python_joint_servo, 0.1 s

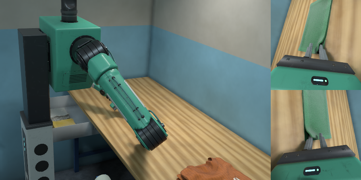R joints 28 52 -79 112 2 -28 -10, 460 -138 832, 54 52 -66, 77 1 64, 24. L joints 19 50 -66 109 23 -20 -35, 467 130 836, 50 -62 -60, -77 0 -64, 24. Torso joints 782. Base. Camera -367 -1408 1696, 46 81 -37, 88 -47 6
right.servo_j([0.480, 0.910, -1.372, 1.963, 0.040, -0.494, -0.178])
right.gripper.move(0.024)
left.servo_j([0.323, 0.878, -1.145, 1.911, 0.400, -0.354, -0.617])
left.gripper.move(0.024)
torso.move(0.782)
base.move(0.000, 0.000, 0.000)

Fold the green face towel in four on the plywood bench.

right.servo_j([0.476, 0.933, -1.369, 1.981, 0.040, -0.489, -0.177])
left.servo_j([0.319, 0.901, -1.142, 1.928, 0.404, -0.348, -0.614])
